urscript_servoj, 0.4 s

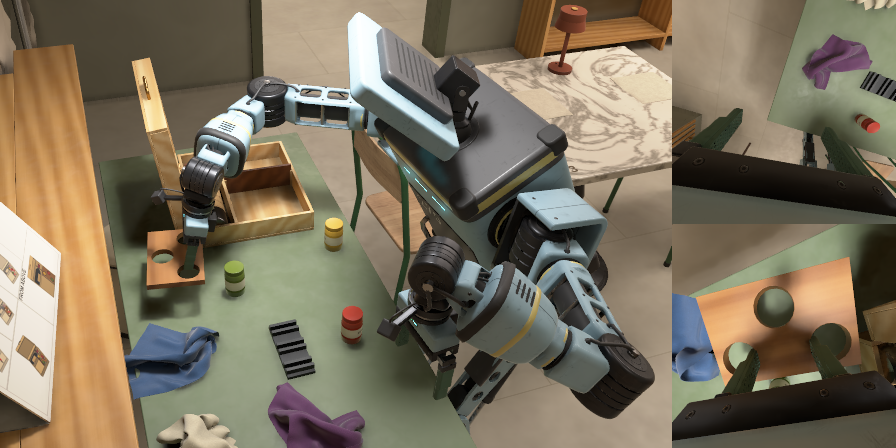R joints 119 40 -95 88 79 -79 65, 617 -241 97, 23 -4 -97, -25 -97 -2, 66. L joints 128 72 -70 115 106 -115 47, 400 381 284, 0 0 -100, 0 -100 0, 110. Torso joints 389. Base. Camera 888 1020 1192, -35 -70 -62, -90 43 3
servoj([2.0825, 0.6901, -1.6604, 1.5344, 1.3812, -1.3749, 1.1261]) # right
rq_move(101) # right
servoj([2.2370, 1.2640, -1.2138, 2.0024, 1.8583, -2.0121, 0.8143]) # left
rq_move(0) # left
set_torso([0.389])
set_base([0.000, 0.000, 0.0000])

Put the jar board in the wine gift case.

servoj([2.1116, 0.6951, -1.6378, 1.5484, 1.4022, -1.4183, 1.1256]) # right
rq_move(124) # right
